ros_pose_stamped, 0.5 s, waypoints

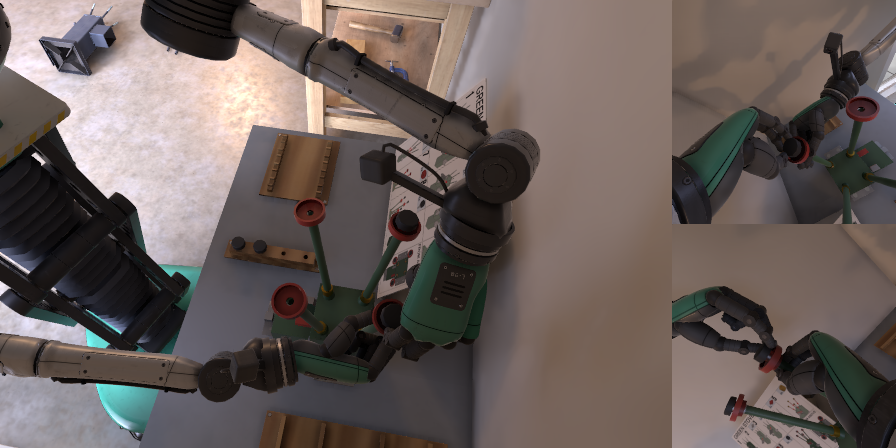R 603 162 346, 12 99 5, 97 -11 -20, 0, tips 17 48 121, 24 53 125, 5 44 120, -10 43 56, -22 42 51. L 622 144 397, -17 7 -98, -33 93 12, 8, tips 6 -39 121, 24 -67 126, 5 -56 122, -10 -43 56, -22 -42 51. Base. Camera 633 -29 883, -26 42 -87, 84 55 2
right_pose: {position: {x: 0.6027, y: 0.1616, z: 0.3460}, orientation: {x: -0.559, y: -0.403, z: -0.493, w: 0.531}}
right_gripper: {position: 0.0000}
right_thumb: {thumb_x: 0.0165, thumb_y: 0.0480, thumb_z: 0.1215}
right_index: {index_x: 0.0240, index_y: 0.0530, index_z: 0.1254}
right_middle: {middle_x: 0.0055, middle_y: 0.0443, middle_z: 0.1196}
right_ring: {ring_x: -0.0100, ring_y: 0.0430, ring_z: 0.0559}
right_little: {little_x: -0.0219, little_y: 0.0419, little_z: 0.0506}
left_pose: {position: {x: 0.6220, y: 0.1445, z: 0.3971}, orientation: {x: 0.174, y: -0.980, z: -0.047, w: 0.080}}
left_gripper: {position: 0.0076}
left_thumb: {thumb_x: 0.0061, thumb_y: -0.0387, thumb_z: 0.1210}
left_index: {index_x: 0.0239, index_y: -0.0667, index_z: 0.1265}
left_middle: {middle_x: 0.0054, middle_y: -0.0558, middle_z: 0.1224}
left_ring: {ring_x: -0.0101, ring_y: -0.0432, ring_z: 0.0559}
left_little: {little_x: -0.0218, little_y: -0.0417, little_z: 0.0511}
base: {forward: 0.0000, left: 0.0000, turn_left: 0.000}

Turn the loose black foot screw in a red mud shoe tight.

right_pose: {position: {x: 0.6032, y: 0.1479, z: 0.3439}, orientation: {x: -0.562, y: -0.400, z: -0.496, w: 0.528}}
right_thumb: {thumb_x: 0.0214, thumb_y: 0.0812, thumb_z: 0.1001}
right_index: {index_x: 0.0185, index_y: 0.0311, index_z: 0.1136}
right_middle: {middle_x: 0.0046, middle_y: 0.0361, middle_z: 0.1143}
right_ring: {ring_x: -0.0102, ring_y: 0.0432, ring_z: 0.0558}
right_little: {little_x: -0.0215, little_y: 0.0419, little_z: 0.0506}
left_pose: {position: {x: 0.6178, y: 0.1406, z: 0.3999}, orientation: {x: 0.172, y: -0.981, z: -0.048, w: 0.077}}
left_gripper: {position: 0.0021}
left_thumb: {thumb_x: 0.0141, thumb_y: -0.0368, thumb_z: 0.1229}
left_index: {index_x: 0.0228, index_y: -0.0589, index_z: 0.1245}
left_middle: {middle_x: 0.0060, middle_y: -0.0594, middle_z: 0.1240}
left_ring: {ring_x: -0.0101, ring_y: -0.0422, ring_z: 0.0589}
left_little: {little_x: -0.0207, little_y: -0.0404, little_z: 0.0543}
base: {forward: -0.0001, left: 0.0000, turn_left: 0.000}
